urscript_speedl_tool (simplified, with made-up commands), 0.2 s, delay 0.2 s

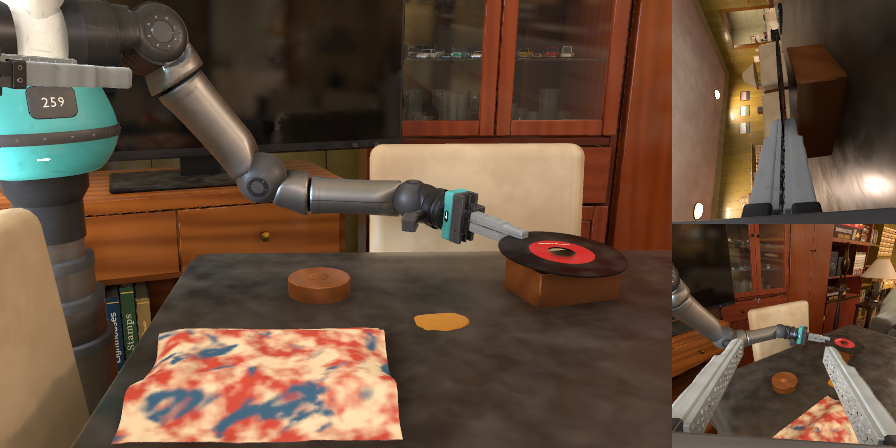R -231 16 613, 62 7 78, 78 8 -62, 80. L 274 266 925, 61 8 -79, -4 100 7, 1. Camera 334, 0 26 97, 100 0 0

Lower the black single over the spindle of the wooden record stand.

right: speedl(in_tool([0.000, 0.000, 0.000, 0.00, 0.00, 0.00]), a=5)
right: rq_move(0)
left: speedl(in_tool([0.130, -0.037, -0.104, -0.05, 0.20, 0.04]), a=5)
left: rq_move(255)
